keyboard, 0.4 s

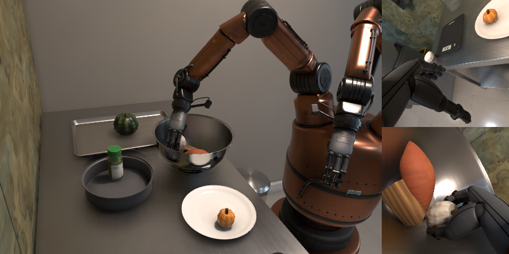R -6 536 866, 1 100 2, -27 2 -96, 43, tips 14 10 104, 18 65 105, 3 66 105, -10 60 102. L 387 449 635, 0 100 0, 39 0 92, 81, tips 13 10 103, 18 -89 104, 3 -89 105, -11 -90 102. Camera 590, 3 47 88, 100 -6 0

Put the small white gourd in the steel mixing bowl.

R> z20 thumb 0 -16 0 index 0 16 0 middle 0 14 0 ring 0 18 0
